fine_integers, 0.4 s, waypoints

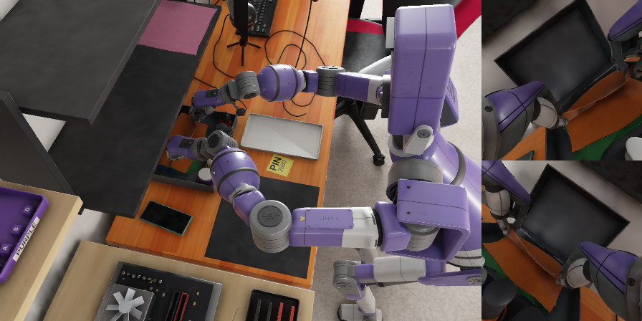R 720 -176 62, 33 6 -94, 93 14 33, 0, tips 15 46 124, 16 60 125, 6 45 63, -10 43 56. L 739 -8 65, 33 -4 -94, -94 11 -33, 0, tips 15 -44 125, 16 -60 126, 6 -45 63, -10 -43 56. Base. Camera 363 683 1128, 14 -56 -82, -97 -23 -1
72049,-17554,6250,18878,22039,3806,0,1507,4602,12436,1565,6014,12537,611,4527,6260,-1000,4321,5596,73853,-841,6503,-19195,21648,-3712,0,1538,-4410,12485,1594,-5951,12566,621,-4512,6303,-1011,-4280,5557,0,0,0

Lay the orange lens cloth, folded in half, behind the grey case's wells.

71769,-17554,5474,18986,22177,3568,0,1603,5443,12146,1672,5245,12314,606,4527,6249,-999,4329,5599,73673,-829,5790,-19333,21797,-3475,23,1606,-5370,12092,1742,-4939,12248,617,-4519,6303,-1009,-4237,5562,1,10,0
